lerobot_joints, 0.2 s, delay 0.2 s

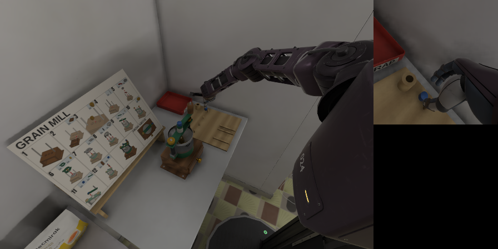R joints 50 56 -103 46 49 -42 120, 407 -584 56, 7 -3 -100, 3 -100 4, 34, tips 13 16 105, 20 63 105, 5 63 106, -8 33 56, -18 33 50. Torso joints 840. Base. Camera 262 182 742, 22 -63 -74, -96 -29 -4
{"j1.pos": 49.5, "j2.pos": 56.2, "j3.pos": -102.9, "j4.pos": 46.1, "j5.pos": 48.6, "j6.pos": -41.8, "j7.pos": 120.5, "grip.pos": 43, "thumb_x.pos": 12.6, "thumb_y.pos": 15.8, "thumb_z.pos": 104.7, "index_x.pos": 20.1, "index_y.pos": 62.7, "index_z.pos": 105.5, "middle_x.pos": 5.3, "middle_y.pos": 62.8, "middle_z.pos": 105.7, "ring_x.pos": -8.2, "ring_y.pos": 33.5, "ring_z.pos": 56.0, "little_x.pos": -17.5, "little_y.pos": 33.0, "little_z.pos": 49.9, "t1.pos": 840.2, "forward.pos": 0.0, "left.pos": 0.0, "turn_left.pos": 0.0}

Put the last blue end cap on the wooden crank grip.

{"j1.pos": 50.3, "j2.pos": 57.0, "j3.pos": -103.6, "j4.pos": 47.5, "j5.pos": 48.5, "j6.pos": -42.2, "j7.pos": 121.0, "grip.pos": 42, "thumb_x.pos": 12.5, "thumb_y.pos": 15.9, "thumb_z.pos": 104.7, "index_x.pos": 20.0, "index_y.pos": 63.5, "index_z.pos": 105.5, "middle_x.pos": 5.3, "middle_y.pos": 62.6, "middle_z.pos": 105.7, "ring_x.pos": -8.2, "ring_y.pos": 33.4, "ring_z.pos": 55.9, "little_x.pos": -17.3, "little_y.pos": 33.0, "little_z.pos": 50.0, "t1.pos": 821.7, "forward.pos": 0.0, "left.pos": 0.0, "turn_left.pos": 0.0}
